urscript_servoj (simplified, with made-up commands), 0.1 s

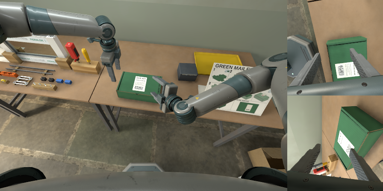R joints 75 34 -123 134 -15 -79 32, 557 -58 186, 82 37 -44, -50 8 -86, 80. L joints 96 29 -113 95 93 -70 -36, 635 153 198, 1 0 -100, 99 -16 1, 80. Torso joints 805. Base. Head 0 56. Camera 128 0 738, 55 0 -83, 0 -100 0
right: servoj([1.3138, 0.5864, -2.1455, 2.3301, -0.2691, -1.3750, 0.5498])
right: rq_move(96)
left: servoj([1.6823, 0.5120, -1.9647, 1.6548, 1.6311, -1.2209, -0.6197])
left: rq_move(95)
set_torso([0.805])
set_base([0.000, 0.000, 0.0000])
set_head([-0.0013, 0.9785])

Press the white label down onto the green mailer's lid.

right: servoj([1.3121, 0.5860, -2.1461, 2.3287, -0.2715, -1.3754, 0.5507])
left: servoj([1.7217, 0.6203, -1.9648, 1.6951, 1.6545, -1.2530, -0.6974])
set_head([-0.0014, 0.9767])
